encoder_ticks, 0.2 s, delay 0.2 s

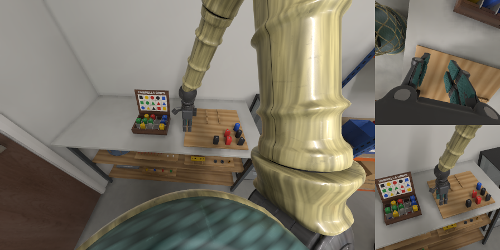R joints 147 7 1 124 -17 -23 131, 606 -248 111, 1 0 -100, 88 -47 0, 44. Torso joints 611. Base. Head -24 46. Camera 124 -33 661, 64 -28 -72, -41 -91 0
3716,2131,2061,3459,1857,1787,3534,44,611,0,0,2048,1775,2569

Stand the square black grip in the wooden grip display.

3764,2185,1964,3540,1806,1829,3482,44,611,0,0,2048,1776,2569
